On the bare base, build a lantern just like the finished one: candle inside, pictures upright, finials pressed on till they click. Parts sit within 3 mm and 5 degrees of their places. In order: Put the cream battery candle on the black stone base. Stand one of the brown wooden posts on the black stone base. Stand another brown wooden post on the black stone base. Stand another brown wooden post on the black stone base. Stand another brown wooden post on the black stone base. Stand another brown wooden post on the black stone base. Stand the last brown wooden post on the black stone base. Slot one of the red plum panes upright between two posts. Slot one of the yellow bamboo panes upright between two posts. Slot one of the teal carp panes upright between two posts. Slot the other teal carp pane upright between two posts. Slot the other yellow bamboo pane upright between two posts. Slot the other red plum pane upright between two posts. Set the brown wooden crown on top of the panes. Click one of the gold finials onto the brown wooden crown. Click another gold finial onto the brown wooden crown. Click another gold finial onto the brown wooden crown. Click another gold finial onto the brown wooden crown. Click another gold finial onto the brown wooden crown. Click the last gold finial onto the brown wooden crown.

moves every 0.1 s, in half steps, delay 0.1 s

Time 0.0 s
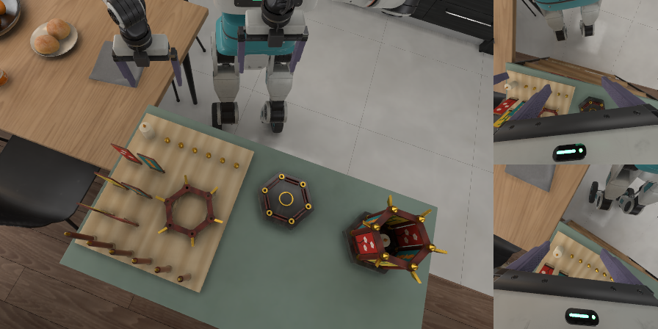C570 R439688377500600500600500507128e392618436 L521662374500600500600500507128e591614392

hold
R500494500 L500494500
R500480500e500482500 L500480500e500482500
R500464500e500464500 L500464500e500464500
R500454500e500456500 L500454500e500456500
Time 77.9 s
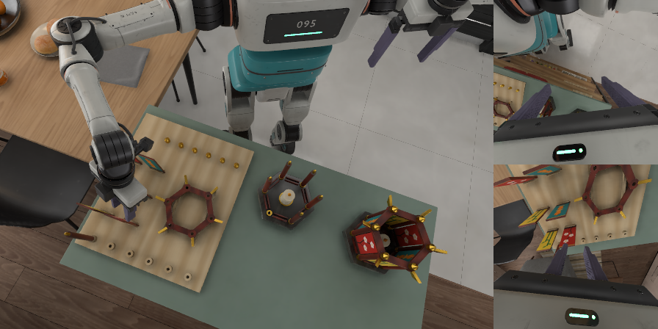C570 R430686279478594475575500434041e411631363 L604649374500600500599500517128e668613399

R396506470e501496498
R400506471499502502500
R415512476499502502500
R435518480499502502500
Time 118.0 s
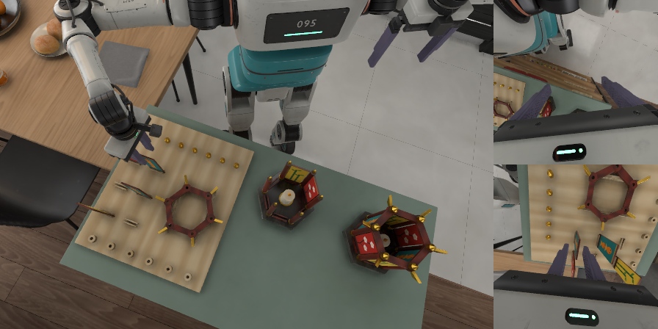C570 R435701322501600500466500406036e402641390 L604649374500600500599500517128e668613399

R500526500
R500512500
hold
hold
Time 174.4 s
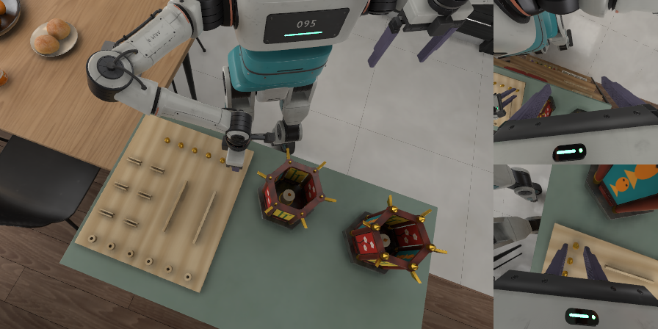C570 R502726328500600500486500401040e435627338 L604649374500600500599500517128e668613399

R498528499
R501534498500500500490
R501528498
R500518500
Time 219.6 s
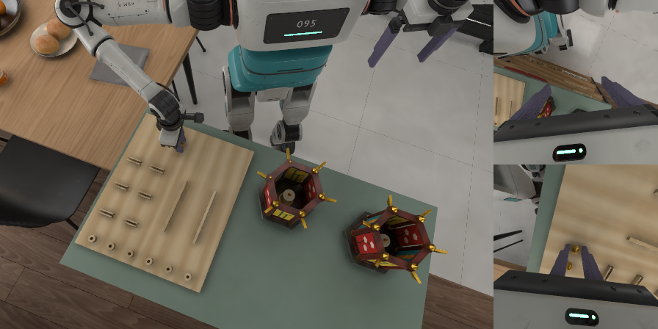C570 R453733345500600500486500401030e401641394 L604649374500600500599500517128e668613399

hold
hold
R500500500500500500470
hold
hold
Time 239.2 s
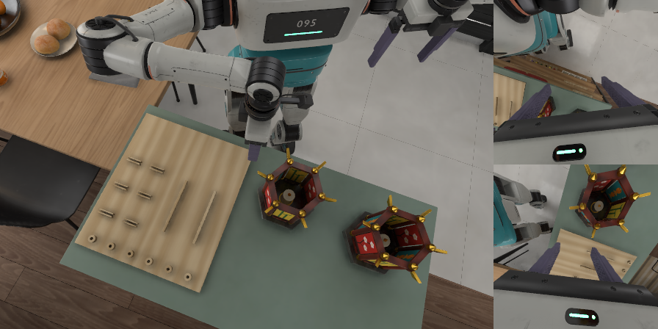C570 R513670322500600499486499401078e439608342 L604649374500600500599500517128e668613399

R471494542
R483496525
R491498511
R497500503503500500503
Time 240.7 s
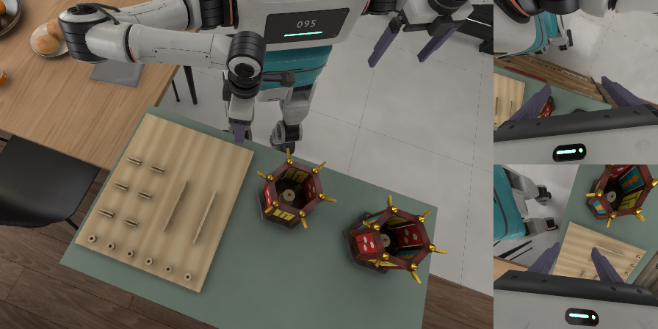C570 R504668333500600500486500401081e431609348 L604649374500600500599500517128e667613399

done
